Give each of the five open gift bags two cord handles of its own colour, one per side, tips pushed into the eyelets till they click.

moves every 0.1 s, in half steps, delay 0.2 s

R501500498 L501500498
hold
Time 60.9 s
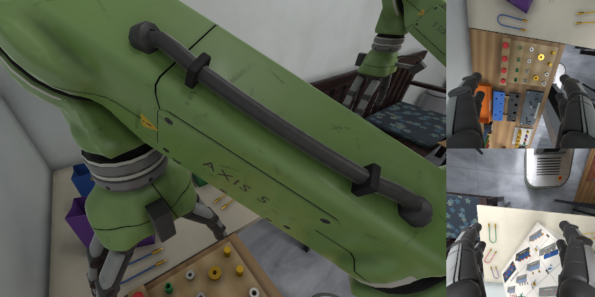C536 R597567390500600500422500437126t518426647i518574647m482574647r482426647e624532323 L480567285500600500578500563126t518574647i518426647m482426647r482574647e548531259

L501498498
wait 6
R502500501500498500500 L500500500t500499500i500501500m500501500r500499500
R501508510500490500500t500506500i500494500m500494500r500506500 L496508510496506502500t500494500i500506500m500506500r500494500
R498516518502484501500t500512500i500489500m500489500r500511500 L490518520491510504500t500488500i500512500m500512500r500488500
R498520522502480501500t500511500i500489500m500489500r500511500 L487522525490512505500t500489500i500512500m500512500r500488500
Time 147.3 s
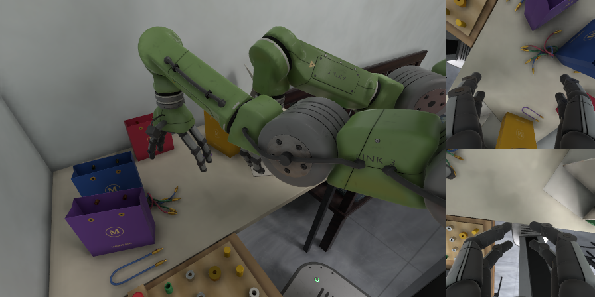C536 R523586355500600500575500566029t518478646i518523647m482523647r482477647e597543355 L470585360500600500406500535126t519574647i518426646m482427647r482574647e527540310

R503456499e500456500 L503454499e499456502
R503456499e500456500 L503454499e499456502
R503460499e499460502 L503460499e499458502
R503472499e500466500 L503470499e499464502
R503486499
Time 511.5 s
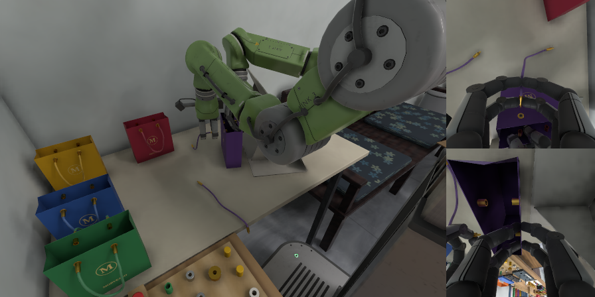C536 R512592406504595469599500513000t518494646i518506646m482506646r482494646e581537394 L486596402498599517486483598000t518508632i518494631m482492630r482510631e528548327

Li500528476m500526479r500473479
Lt500481484m500527478r500473478
L501498498500502500500t500480484i500529475r500472478
Lt500480483r500472477
L503500499500500500500i500529474
Rt500515491m500481490
hold
L500498500
hold
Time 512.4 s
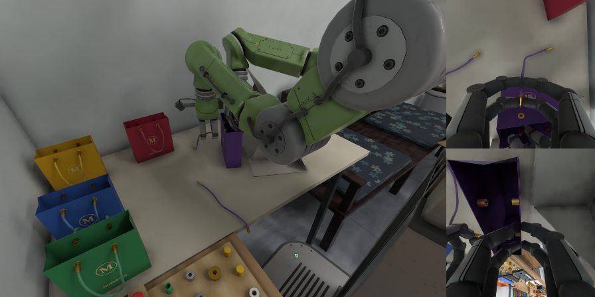C536 R512592406504595469599500513000t518494646i518506646m482507646r482494646e581537394 L486596402498599517487483598000t518508632i518495631m482492630r482510631e528548327

hold
hold
hold
hold
hold
hold
hold
hold
hold
hold
hold
hold
hold
hold
hold
hold
hold
hold
hold
hold
hold
hold
hold
hold
hold
hold
hold
hold
hold
hold
hold
hold
hold
hold
hold
hold
hold
hold
hold
hold
hold
hold
hold
Rt500514493
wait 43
L507498500t500478481i500531471m500530474r500469474
L513498501t500476479i500533468m500532471r500467471
L521500501t500476478i500533467m500532470r500467470
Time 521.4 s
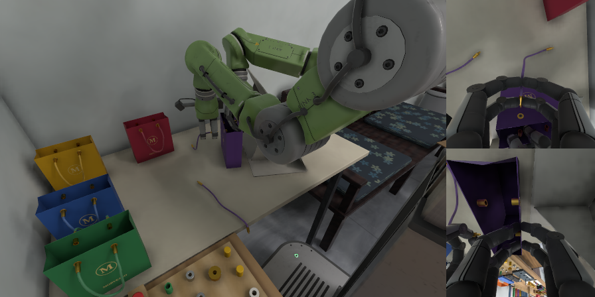C536 R512592406504595469599500513000t518494646i518506646m482507646r482494646e581537394 L486596402498599517487483598000t518508632i518495631m482492630r482510631e528548327

L523500501
L521500501t501476478i500533466
L519498503
L518498502500502500500
L521498501
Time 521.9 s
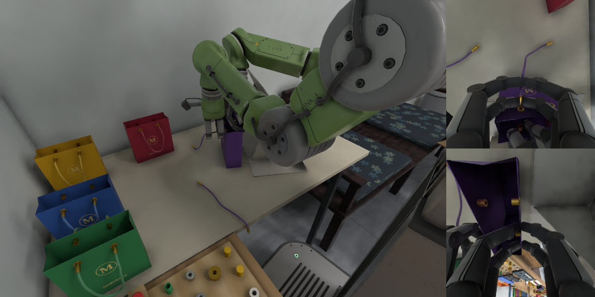C536 R512592406504595469599500513000t518494646i518506646m482507646r482494646e581537394 L491596403498599517487483598000t518507632i518495631m482492630r482510631e529548326

L522498502
L527500503
Rr500516491 L527502503m500533470
Rm500477488r500517490 L523502501
L521502501
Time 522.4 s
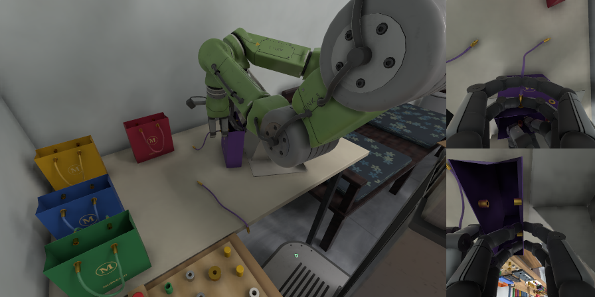C536 R513593406504595469599499513000t518497645i518509646m482510646r482497645e581537394 L494595404497598517488483598000t519507632i518495631m482492630r482510631e530548325

L516502501500500500500
hold
hold
hold
L507504500t500477479i500533468m500532471r500467471
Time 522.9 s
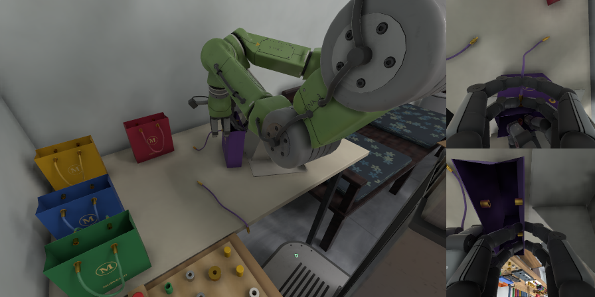C536 R513593406505595469599499513000t518497645i518509647m482510646r482498644e581537394 L495595404497598517488482598000t519507632i518495631m482492630r482510631e531548325

L501504498t500477480i500532469m500531473r500468472
L498504499t500478481i500531471m500530474r500469474
L497504498m500530475r500470474
Lt500479482i500530472m500529476r500470475
Ri500478489m500479490r500518489 L501502498i500530473r500471476
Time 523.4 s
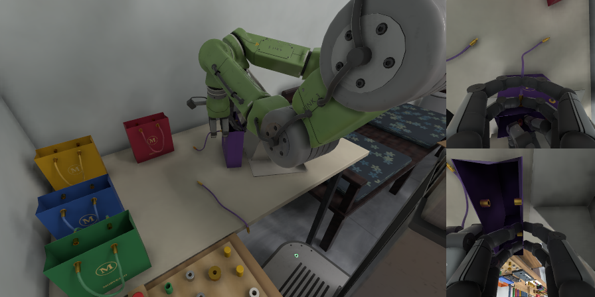C536 R513592406504595469599500513000t518496645i518508646m482509646r482497645e581537394 L494596404498598517488483598000t519507632i518495632m482492630r482510631e530548325

hold
Li500529473m500528477
L503498499500500500500
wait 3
Rt500511494i500482491m500482492r500516491 L501500498t500480483
Rt500505498i500492497m500492497r500507497 Lt500486487i500522481m500521483r500478483
Rt500499500i500501500m500501500r500499500 Lt500503495i500500493m500501495r500497494
Rt500499500m500501500 Lt500518499i500480499m500482500r500516499
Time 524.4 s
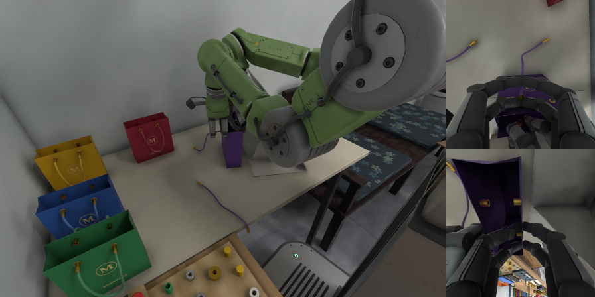C536 R512592406504595469599500513000t518496645i518508646m482508646r482496645e581537394 L494596404498598517488483598000t519507632i518495632m482492630r482510631e530548325

Rt500498500i500501500m500501500r500499500 Lt500522501i500475500m500478500r500521500
Ri500502500m500502500r500498500 Lt500519503i500477502m500479502r500522502
Rt500495500i500504500m500504500r500495500 Lt500508502i500489501m500490501r500516501
Rt500492500i500507500m500508500r500491500 Lm500497500r500506500
Rt500492501m500506500r500491501 Lt500499500r500499500
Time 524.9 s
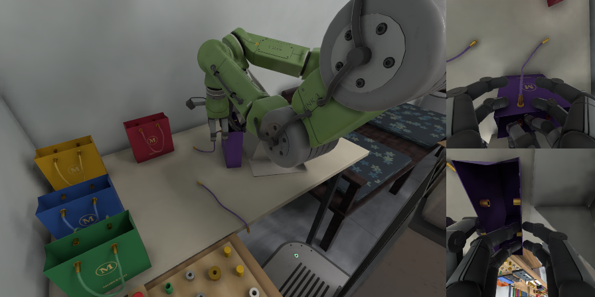C536 R512592406504595469599500513002t518493646i518511647m482511646r482493645e580537394 L494596404498598517488483598042t519530632i518472630m482471630r482529630e530548325

Rm500503500 Lt500499498r500496500
Ri500501500
Rt500499500
hold
Lr500499500
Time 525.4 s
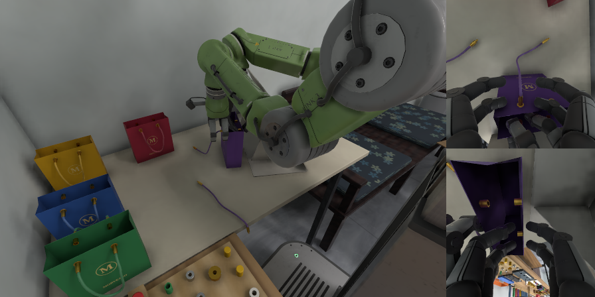C536 R512592406504595469599500513017t518484647i518517647m482517646r482484646e580537394 L494596404498598517488483598043t519530631i518470631m482470630r482530630e530548325

hold
Rt500499500
hold
R503490499 L496486495500498500500r500499501
R502478501 L488470493499494502500
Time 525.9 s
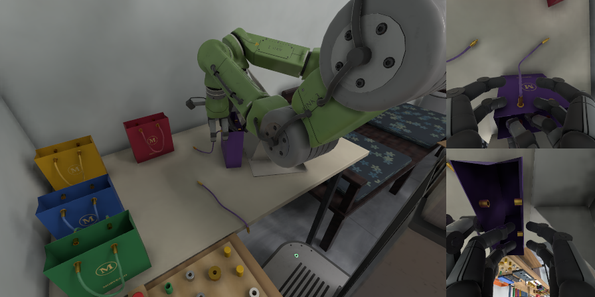C536 R512592406504595469599500513017t518483646i518517647m482517646r482484646e581537394 L494596404498598517487483598043t519530630i518470631m482470630r482530630e530548325

R500470512 L475466494497470501500
R499468528 L466474497494440498500
R497476550 L462486504490424496500r500501499
R494490562 L462498507492420495500
R495510556 L464506512493420496500
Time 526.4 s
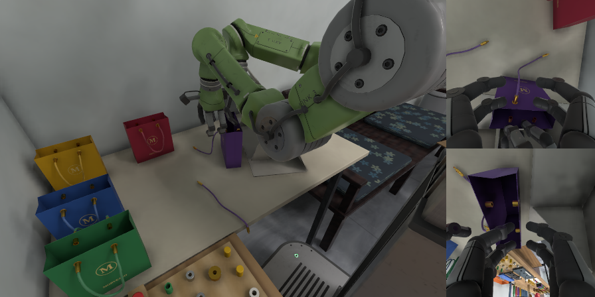C536 R512586410504595469599500513018t518483647i518517647m482517646r482484646e579534396 L487590402494599513459486590043t519530630i518470631m482470630r482529631e528547328

R497526538 L463510517494420494500
R501530517 L463512521496420495500
R502524504 L462514526497420493500
R503512499 L465522530499420494500
R501504498 L469532535500420496500
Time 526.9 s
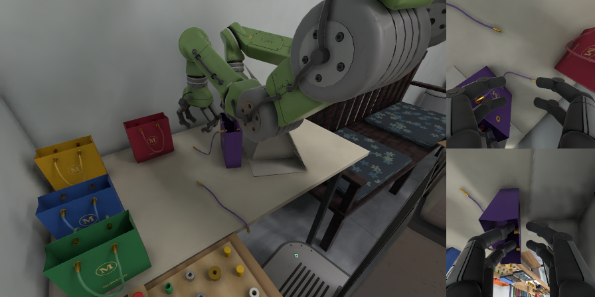C536 R511591421504595469599500513018t518483647i518517647m482517646r482484646e575533402 L477593407494600502408494538043t519530630i518470631m482470630r482530630e521545339

R501500498 L482548536500418496500
L494564536500418496500
L506580532502422497500
L514590530503428499500
L515578521503450499500
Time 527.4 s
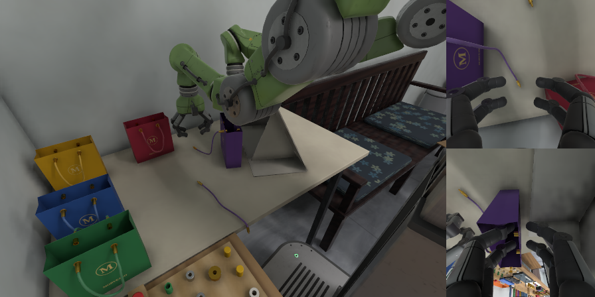C536 R511592421504595469599500513018t518483647i518517647m482517646r482484646e575534401 L471606416500600498407499464043t519530630i518470631m482470630r482530630e513543351

L510556511504474500500
L503530502503490502500
hold
hold
hold
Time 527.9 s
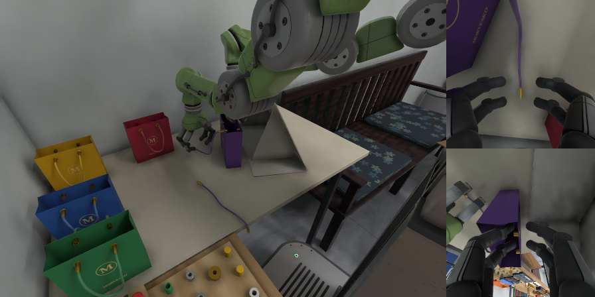C536 R511592421504595469599500513018t518483647i518517647m482517646r482484646e575534401 L473621421500600499423500437043t519530630i518470631m482470630r482530630e511542356

hold
Rt500504500i500496500m500496500r500504500 L503502499500498500500t500495500i500505500m500504500r500496500
Rt500505500i500495500 L501508498r500495500
Rt500505500i500495500m500496500r500504500 L501514498500496500500t500495500i500505500m500505500
Rt500505500i500495500m500495500r500504500 L501518498502494501500i500505500m500504500r500495500
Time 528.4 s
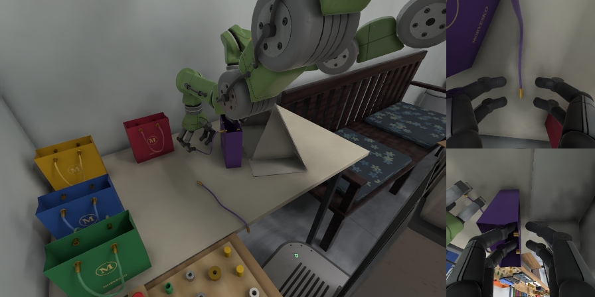C536 R511592421504595469599500513014t518485647i518515647m482516646r482485646e575534401 L473622421500600500423500436039t519527630i518472631m482472630r482528630e512542356

Rt500505500i500495500r500504500 L501520498i500505500m500504500r500495500
Rt500505500i500495500m500495500r500504500 L501518498500498500500t500498500i500505500m500504500r500495500
Rt500505500i500495500m500495500r500505500 L501512498500498500500t500498500i500505500m500504500r500495500
Rt500502500i500495500m500495500 L501510498t500497500i500505500m500504500r500495500
Ri500498499m500499500r500501500 L504510498t500497500i500505500m500504501r500495501
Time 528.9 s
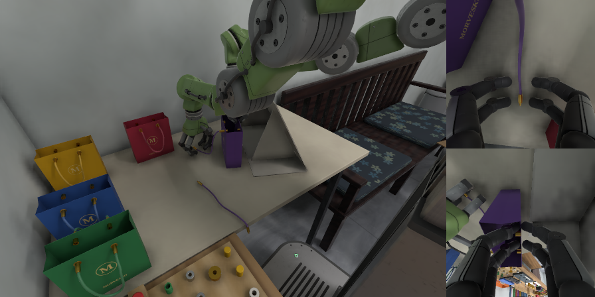C536 R511592421504595469599500513000t518492647i518508647m482509647r482491646e575534401 L473627421500600500425500434027t519523631i518480631m482478630r482521630e511541357

Rt500507497i500489495m500491496r500509496 L503508499t500496500i500505500m500504501r500495501
R501502498t500513493i500482490m500484491r500517491 L501504498t500496500i500505500m500505500r500495500
R501502498t500517491i500477487m500479488r500522488 Lt500496500i500505500m500505500r500495500
Lt500496500i500505500m500505500r500495500
Lt500496500i500505500m500505500r500495500
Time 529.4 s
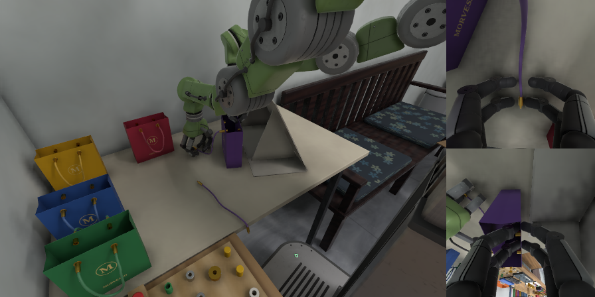C536 R511592421504595469599500513000t518494646i518507647m482506646r482494646e575534401 L473628421500600500425500433014t519518630i518487630m482484630r482514630e510541358

Rr500520489 Lt500496500i500504500m500504500r500496500
Lt500496501i500504501m500504501r500496501
Lt500496501i500504501m500499501r500501501
Lt500496500i500505500m500499500r500501500
Lt500495500i500505500
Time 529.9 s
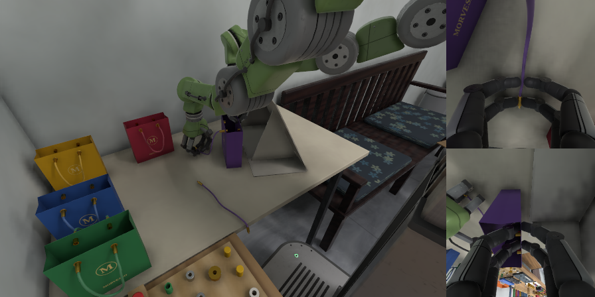C536 R511592421504595469599500513000t518494646i518506646m482506646r482494646e575534401 L473628421500600500425500433002t519512631i518493631m482489631r482509631e510541358

Lt500495500i500506500
Lt500497497i500506496m500506497r500494497
Lt500489492i500517487m500518489r500483489
Lt500485489i500522482m500522485r500478485
L502502497i500521484m500521487r500479486
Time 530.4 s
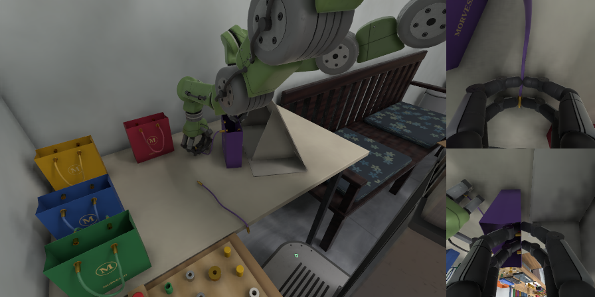C536 R511592421504595469599500513000t518494646i518506646m482506646r482494646e575534401 L473628421500600500425500433000t519510631i518495631m482490629r482508630e510541358

L502488497i500521484m500521486r500479485
L502470497500504500500m500522485r500478484
L501448498499522502500t499487491i500521484m500523484r500477483
L502436497498544503500t499486490i500522483r500476482
L501428498497566505500i500523482m500524483
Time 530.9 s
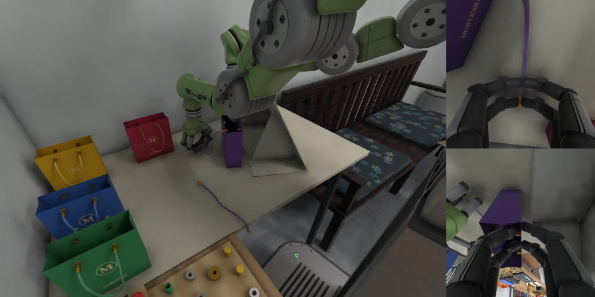C536 R511592421504595469599500513000t518494646i518507646m482506646r482494646e575534401 L473624421500600500423500436000t519507629i518497629m482490630r482508630e511542356

L502430497496578507500t500485489m500525482r500475481
L503434495496584507500t501484488i500524481m500525481r500474480
L503440495498586506500i500524480m500526480r500473479
L506448494500586507500t500483487i500525479r500473478
L509460494500586507500m500527478r500472477
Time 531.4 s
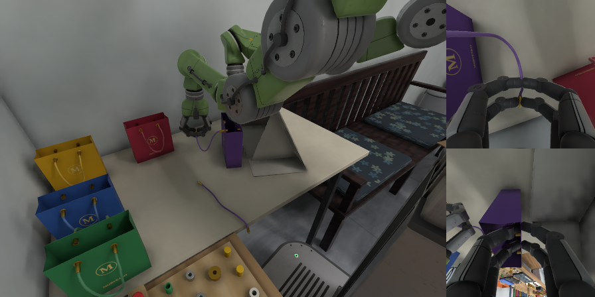C536 R511592421504595469599500513000t518494646i518507646m482506646r482494646e575534401 L473606420494600500400494496000t519507629i518497629m482490630r482508630e514543353

L511470493501586506500
L513478491501586506500
L514486490504586505500m500527479
L517492492504586505500
L523494493505586503500
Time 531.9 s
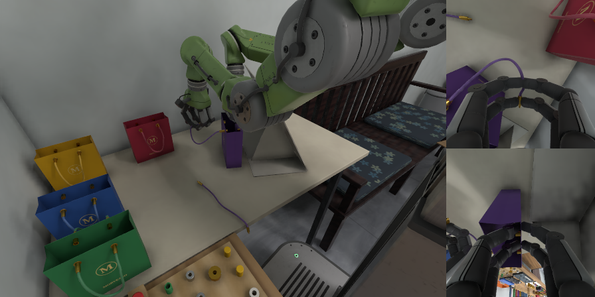C536 R511592421504595469599500513000t518494646i518507646m482506646r482494646e575534401 L475598419491599508428488568000t518507629i518497629m482490630r482508630e518544347

L530494493506580502500
L535496496504556500500
L535496501502532501500
L523498501
hold
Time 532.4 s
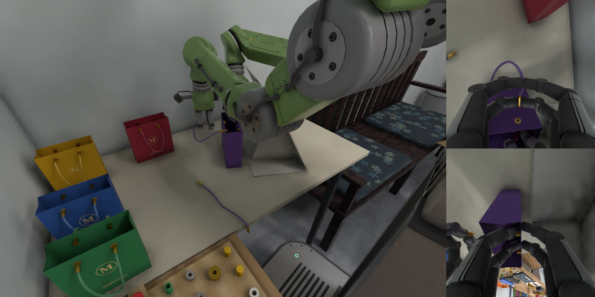C536 R511592421504595469599500513000t518494646i518507646m482506646r482494646e575534401 L483596418497599517484483597000t518507629i518497629m482490630r482508630e521546340

L501500498501500498500
hold
hold
hold
hold
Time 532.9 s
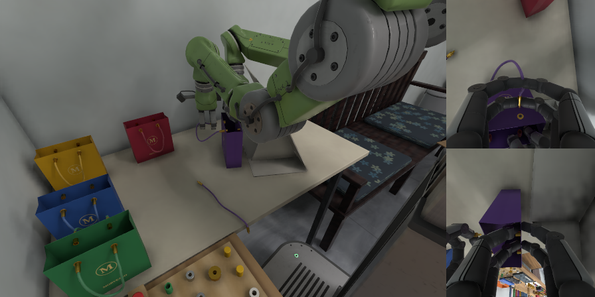C536 R511592421504595469599500513000t518494646i518507646m482506646r482494646e575534401 L484596418498599517488483598000t518507629i518497629m482490630r482508630e522546340

hold
L506498502t501481485i500528475m500530475r500470474
L512498503t501480483i500530472m500532472r500468470
L519498503501502503500t500479483m500532471
L522498502
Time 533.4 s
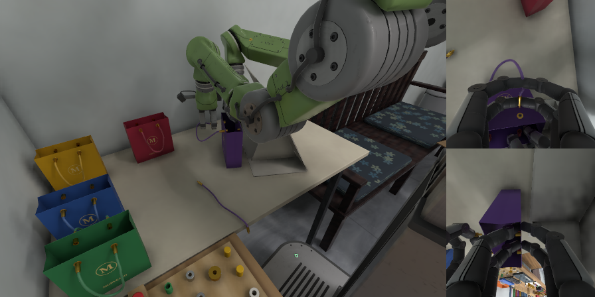C536 R511592421504595469599500513000t518494646i518507646m482506646r482494646e575534401 L485596418498599517487483598000t519507629i518497629m482490630r482508630e522546340

L521498501i500531469
L518500502t500478481
L518498502
L519498503
L522498502
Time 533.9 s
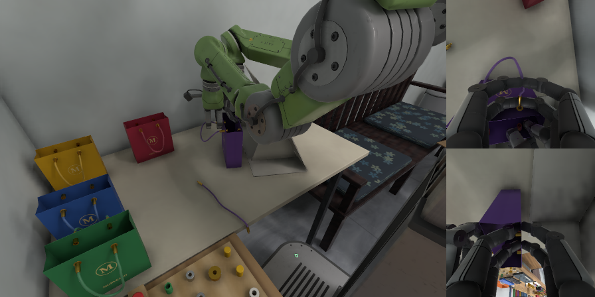C536 R511592421504595469599500513000t518495646i518507646m482506646r482494646e575534401 L490596419497598517489483598000t518507630i518497630m482490630r482508630e524546339

R498500499 L528500501m500533471r500467470
Rt501513493i500476487r500517491 L527500503i500532469
L522502502
Rm500477488r500517490
L516504501i500532468r500467469
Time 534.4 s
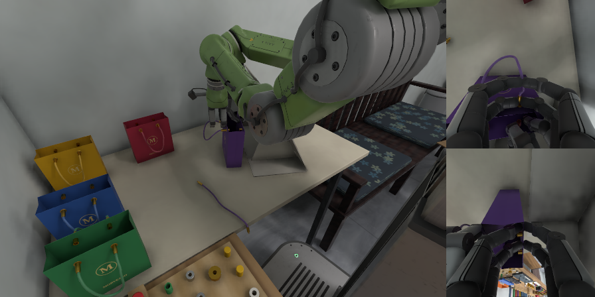C536 R512592421504595469599500513000t518497645i518509647m482509646r482497645e575534401 L493595419497598517489482598000t518507630i518496630m482490630r482508630e525547339

hold
hold
hold
L510504499i500531470m500533472r500468471
L504504498t500479482i500530471m500532473r500469472
L499504497t500480484i500530473m500531475r500470474
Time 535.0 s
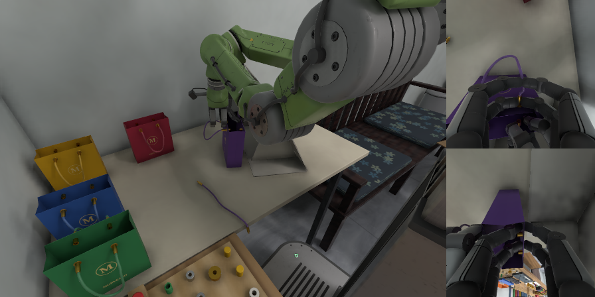C536 R512592421505595469599499513000t519497645i518509647m482509646r482497645e576534401 L493595419497598518489482598000t518507630i518497630m482490630r482508630e525547339

L497504498i500529474m500530476
Lr500471475
Ri500476488m500479489r500519489 Lt500481484i500528474
Li500528475m500529477r500471476
Lt500481485
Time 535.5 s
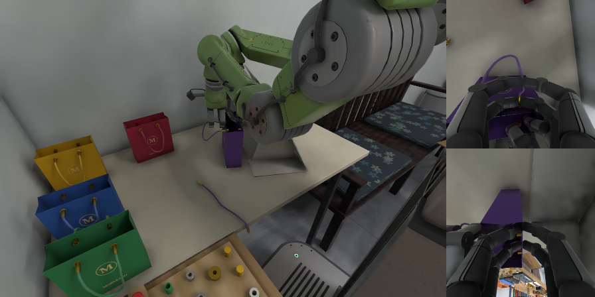C536 R511592421504595469599500513000t519496646i518508646m482508646r482496645e575534401 L492596419498598517489482598000t518507630i518496631m482490630r482508631e525547339

Rt500510495i500482492m500484493r500515492 Li500527476m500528478r500472477
Rt500504498i500494498m500494498r500505498 Lt500490491i500517485m500519486r500482485
Rt500499500i500501500m500501500r500499500 Lt500506498i500494497m500498497r500503496
Rt500499500i500501500m500501500r500499500 Lt500520501i500477500m500482500r500520500
Rt500498500i500501500m500501500r500498500 Lt500522502i500474500m500479501r500523501
Rt500498500i500502500m500502500r500498500 Lm500478502
Rt500493500i500505499m500505499r500494500 Lt500506500i500491500m500485500r500508500
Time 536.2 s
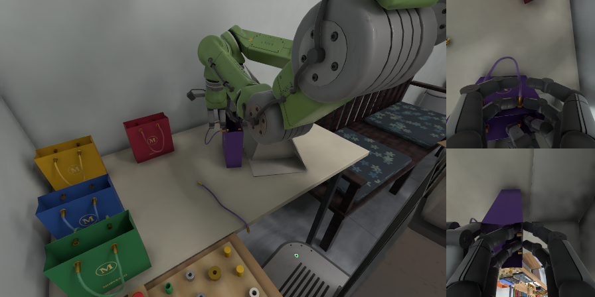C536 R511592421504595469599500513000t518494646i518510647m482510646r482494645e575534401 L492596419497598517489483598020t518520631i518484630m482482629r482517629e525547339

Rt500488501i500510500m500511500r500488501 Lm500490500r500502500
Rt500486500i500511500m500512500r500486501 Lt500499500m500496500
Rt500490500m500508501r500489501 Lt500499499m500502500
Rt500493500 Lm500504500
Rt500495500 Lm500505500
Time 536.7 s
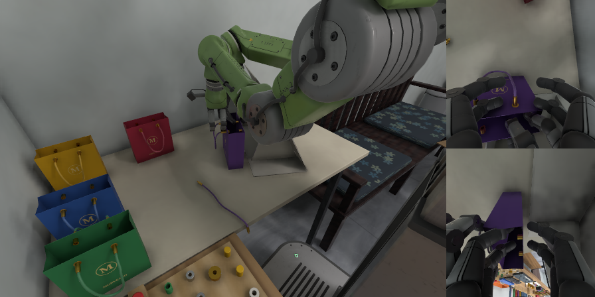C536 R511593421504595469599500513024t518481646i518520647m482521646r482481646e575534401 L492596419497598517488483598044t518530631i518470630m482464630r482530630e525547339

Lm500504500
Lm500503500
hold
Rt500499501
Rt500500501 L501498498
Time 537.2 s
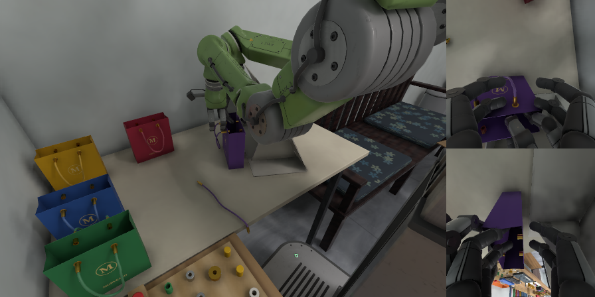C536 R511593421504595469599500513031t518475646i518523647m482523647r482478647e575534401 L492596419498598517488483598043t518530630i518470630m482469630r482530630e525547339

L494486498497500501500r500499500
L484470495494496501500
Rt500501500 L470462481491480499500
R501496498 L458464462489458498500
R499478497 L454482445490436496500
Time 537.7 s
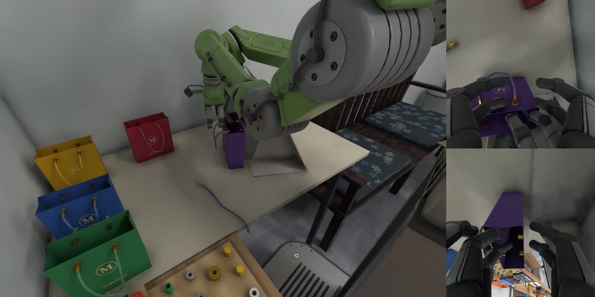C536 R511592421504595469599500513031t518475647i518523647m482523647r482478647e575534401 L489592418497599514485485598043t518530630i518470630m482470630r482529630e524545340

R498458496500502500500 L457500433492420497500
R495438497502514501500 L461510428492412497500
R490428496503530499500 L465514428495412497500
R486440496503552499500 L476524430496412495500
R482462495503572499500 L485534434496412495500
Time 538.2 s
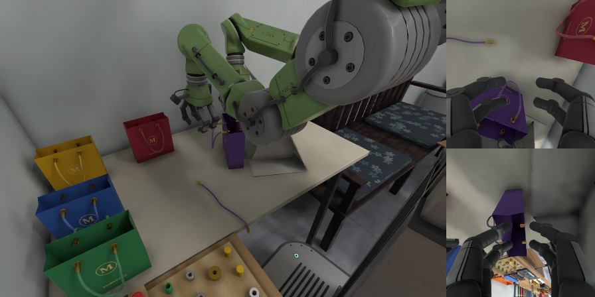C536 R509582421501595470600501505030t518476647i518523647m482523647r482477647e575531401 L478590402495600505427493568043t518530630i518470630m482470630r482529630e522545337

R482476495503582499500 L496544436498412496500
R483480494504584498500 L506552438498412496500
R482482491504586498500 L518560438499412497500
R482484491502586497500 L525568438499414497500
R486486489501584498500 L529572440501414498500
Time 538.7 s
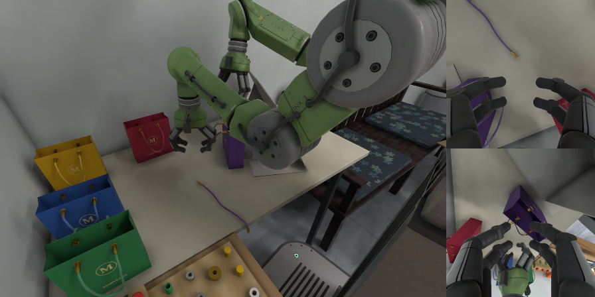C536 R504573420484596479580500441030t518476647i518523647m482523647r482477647e579535399 L475602385498600500400498493043t518530630i518470630m482470630r482529630e525550328

R487490487501584498500 L531572447501420498500
R491496485500586500500 L528558463500442500500
R493498481500586500500 L519542481500468500500
R497502479500586500500 L510522492500486500500
R498506477499586502500
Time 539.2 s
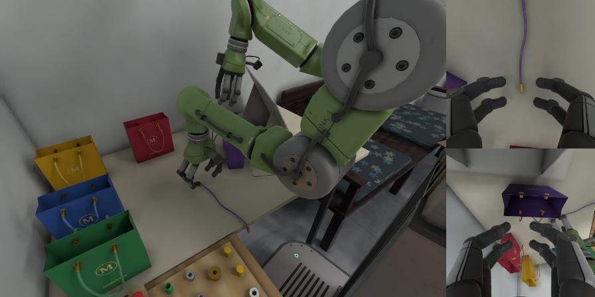C536 R500571417475597497514501401030t518476647i518523647m482523647r482477647e581541394 L482619372500600499426500433043t518530630i518470630m482470630r482529630e535554316

R500510474501584503500
R501514472501584503500
R501518472502586504500
R503520473502586504500
R504526472503584502500
